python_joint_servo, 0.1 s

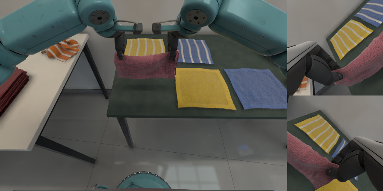R joints 96 29 -71 107 53 -96 69, 569 -99 187, -1 -1 -100, 100 0 -1, 1, tips 15 32 124, 18 49 125, 4 48 126. L joints 96 26 -70 105 52 -97 69, 569 84 187, -1 1 -100, -100 0 1, 2, tips 14 -35 124, 18 -51 126, 4 -54 124. Torso joints 206. Base. Head 0 55. Camera 184 2 468, 57 0 -82, 0 -100 0
right.servo_j([1.679, 0.510, -1.232, 1.859, 0.931, -1.683, 1.198])
right.gripper.move(0.001)
right.move_thumb(0.015, 0.032, 0.124)
right.move_index(0.018, 0.049, 0.125)
right.move_middle(0.004, 0.048, 0.126)
left.servo_j([1.676, 0.460, -1.230, 1.835, 0.915, -1.693, 1.211])
left.gripper.move(0.002)
left.move_thumb(0.014, -0.035, 0.124)
left.move_index(0.018, -0.051, 0.126)
left.move_middle(0.004, -0.054, 0.124)
torso.move(0.206)
base.move(0.000, 0.000, 0.000)
head.move(0.001, 0.958)

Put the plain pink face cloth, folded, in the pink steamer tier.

right.servo_j([1.679, 0.512, -1.231, 1.860, 0.932, -1.682, 1.198])
right.gripper.move(0.000)
right.move_thumb(0.017, 0.053, 0.117)
right.move_index(0.020, 0.035, 0.119)
right.move_middle(0.004, 0.042, 0.122)
left.servo_j([1.676, 0.458, -1.231, 1.834, 0.914, -1.694, 1.212])
left.gripper.move(0.000)
left.move_thumb(0.017, -0.053, 0.118)
left.move_index(0.019, -0.036, 0.120)
left.move_middle(0.004, -0.051, 0.123)
base.move(-0.002, -0.012, 0.000)
